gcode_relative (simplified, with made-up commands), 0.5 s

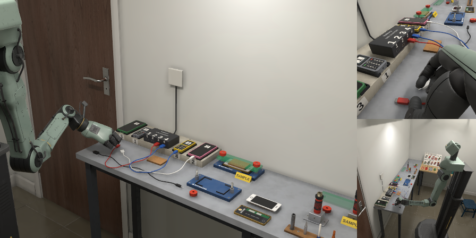R 613 -61 839, 63 -8 -77, -13 -99 0, 9, tips 22 37 128, 24 76 130, 8 53 90, -13 48 80. Base. Camera -976 -1083 1728, 85 37 -38, 40 -92 0

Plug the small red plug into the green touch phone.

G91 G1 X23.4 Y-4.3 Z-28.5 A3.4 B23.5 C2.8 S8.4
